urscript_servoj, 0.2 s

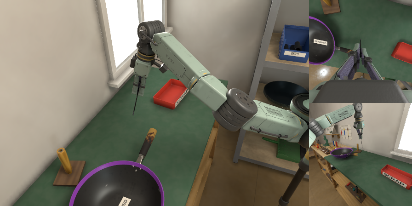R joints -47 118 77 68 77 101 143, 829 93 305, 24 6 -97, 20 -98 -1, 3. Torso joints 603. Base. Camera 452 773 845, 33 -72 -62, -92 -39 -4
servoj([-0.8235, 2.0605, 1.3359, 1.1870, 1.3503, 1.7561, 2.4924])
rq_move(248)
set_torso([0.603])
set_base([0.000, 0.000, 0.0000])

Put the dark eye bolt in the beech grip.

servoj([-0.8242, 2.0600, 1.3355, 1.1866, 1.3499, 1.7560, 2.4933])
rq_move(255)
set_base([0.024, 0.034, -0.0001])
